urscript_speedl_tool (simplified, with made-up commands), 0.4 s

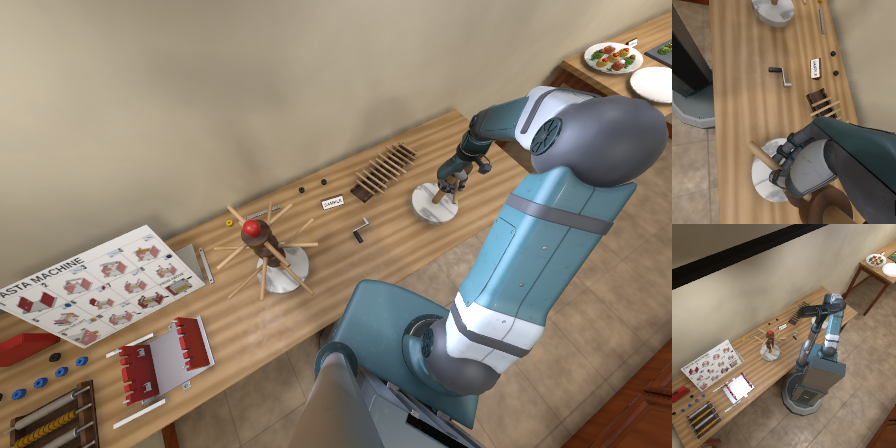R 396 639 431, 56 80 -21, -75 60 27, 6, tips 15 36 123, 24 57 125, 6 57 125. Base. Camera 1737, 0 90 43, 100 0 0

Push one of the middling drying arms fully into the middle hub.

speedl(in_tool([0.000, -0.004, 0.001, -0.01, -0.03, -0.02]), a=5)
rq_move(255)
set_thumb([0.000, 0.000, 0.000])
set_index([0.000, 0.000, 0.000])
set_middle([0.000, 0.000, 0.000])
set_base([0.000, 0.000, 0.000])
